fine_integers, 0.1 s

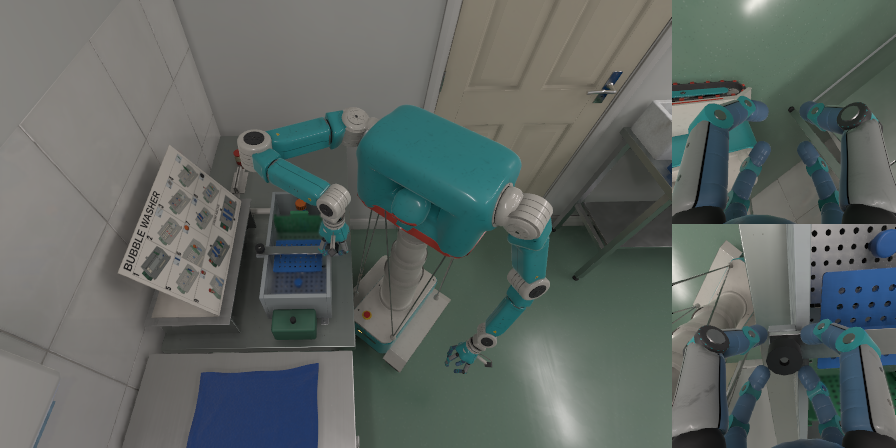R 328 -115 983, 1 -1 -100, -13 -99 0, 41, tips 0 -27 123, 28 0 123, 0 27 123, -27 0 123. L 176 372 413, 45 -15 -88, 57 80 16, 40, tips 0 27 123, 26 0 123, 0 -26 123, -26 0 123. Base. Camera 754 269 1883, -44 -39 -81, -65 76 -1
32818,-11500,98321,31292,-2099,147,4142,0,-2746,12283,2752,0,12300,0,2736,12316,-2704,0,12315,17558,37212,41283,8527,25026,112,3962,0,2662,12316,2644,0,12285,0,-2640,12287,-2640,0,12285,0,0,0

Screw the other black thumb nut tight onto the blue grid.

32806,-11575,98302,31277,-2305,138,3246,0,-2046,12283,2002,0,12300,0,1986,12316,-1954,0,12315,17531,37240,41293,8527,25025,115,3937,0,2675,12265,2674,0,12294,0,-2668,12296,-2671,0,12294,2,0,-1
